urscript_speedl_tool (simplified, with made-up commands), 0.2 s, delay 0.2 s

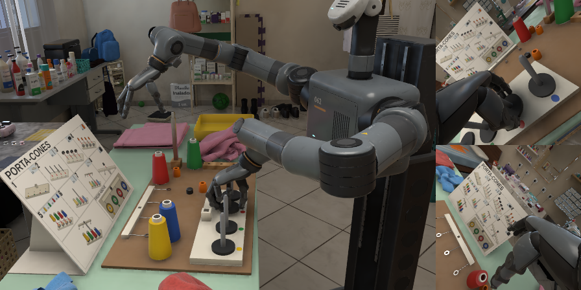R -240 351 1170, 0 100 0, -95 0 -32, 96, tips 17 -13 122, 29 106 123, 6 107 125, -18 107 121. L 13 570 975, -1 100 -3, 99 1 -17, 51, tips 16 -11 123, 26 -78 125, 6 -78 125, -13 -41 60. Camera 623, -1 37 93, 100 3 0

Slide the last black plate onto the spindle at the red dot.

right: speedl(in_tool([0.000, 0.000, 0.000, 0.00, 0.00, 0.00]), a=5)
right: rq_move(0)
right: set_thumb([0.000, 0.000, 0.000])
right: set_index([0.000, 0.000, 0.000])
right: set_middle([0.000, 0.000, 0.000])
right: set_ring([0.000, 0.000, 0.000])
left: speedl(in_tool([0.000, 0.001, 0.003, 0.00, 0.00, 0.00]), a=5)
left: rq_move(157)
left: set_thumb([0.000, 0.000, 0.000])
left: set_index([0.000, 0.000, 0.000])
left: set_middle([0.000, 0.000, 0.000])
left: set_ring([0.000, 0.000, 0.000])
